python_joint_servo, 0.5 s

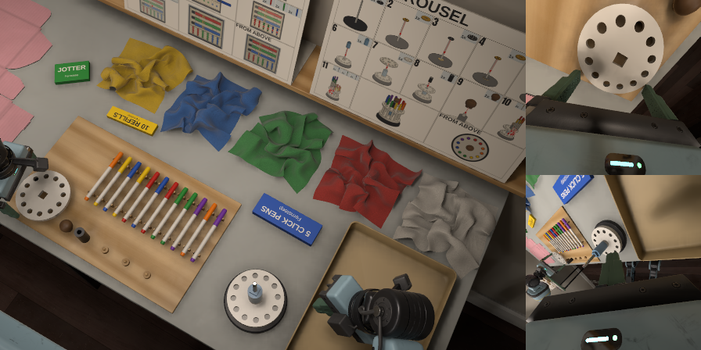R joints 122 31 -80 63 -65 88 -142, 625 -159 170, -10 51 -86, -11 -86 -50, 0. L joints 138 80 -118 98 91 -80 -49, 456 514 32, 0 1 -100, -92 -40 0, 110. Torso joints 353. Base. Camera 406 -198 1163, 33 26 -91, 62 -79 0
right.servo_j([2.135, 0.542, -1.402, 1.100, -1.128, 1.543, -2.472])
right.gripper.move(0.000)
left.servo_j([2.416, 1.389, -2.055, 1.709, 1.594, -1.389, -0.855])
left.gripper.move(0.110)
torso.move(0.353)
base.move(0.000, 0.000, 0.000)

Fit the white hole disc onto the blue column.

left.servo_j([2.403, 1.377, -2.056, 1.711, 1.592, -1.373, -0.843])
